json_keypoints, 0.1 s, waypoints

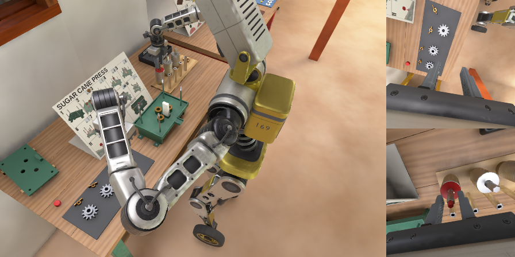R 523 -292 142, 0 0 -100, -9 -100 0, 30. L 330 319 307, 0 0 -100, -100 1 0, 42. Base. Camera -20 646 975, 20 -58 -79, -92 -38 5
{"right": {"points": [522.2, -292.1, 261.6, 524.9, -266.9, 141.7, 520.2, -316.5, 141.5]}, "left": {"points": [329.7, 319.3, 427.2, 299.4, 319.7, 307.0, 361.1, 319.0, 307.3]}, "base": [0.0, 0.0, 0.000]}

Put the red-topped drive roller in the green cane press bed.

{"right": {"points": [520.8, -293.1, 262.7, 522.7, -282.0, 142.8, 520.8, -301.9, 142.6]}, "left": {"points": [329.8, 319.3, 427.4, 298.9, 319.0, 307.4, 360.6, 318.3, 307.4]}}
